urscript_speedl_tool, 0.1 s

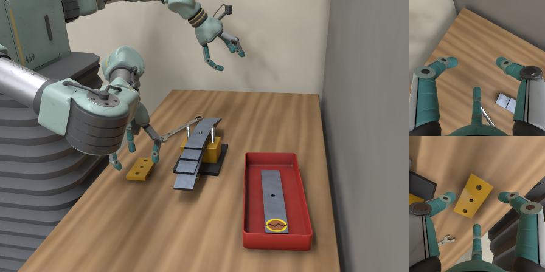R -199 479 884, -1 100 0, -98 0 21, 88, tips 0 -52 147, 45 26 147, -45 26 146. L 71 327 1256, 61 78 12, 61 -37 -70, 80, tips 0 48 147, 41 -24 147, -41 -24 147. Base. Camera 1368, -2 44 90, 100 4 0

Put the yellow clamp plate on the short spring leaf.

speedl(in_tool([-0.001, -0.003, 0.021, 0.00, 0.00, 0.00]), a=5) # right
rq_move(96) # right
set_thumb([0.000, 0.000, 0.000]) # right
set_index([0.000, 0.000, 0.000]) # right
set_middle([0.000, 0.000, 0.000]) # right
speedl(in_tool([0.000, 0.000, 0.000, 0.00, 0.00, 0.00]), a=5) # left
rq_move(111) # left
set_thumb([0.000, 0.000, 0.000]) # left
set_index([0.000, 0.000, 0.000]) # left
set_middle([0.000, 0.000, 0.000]) # left
set_base([0.000, 0.000, 0.00])
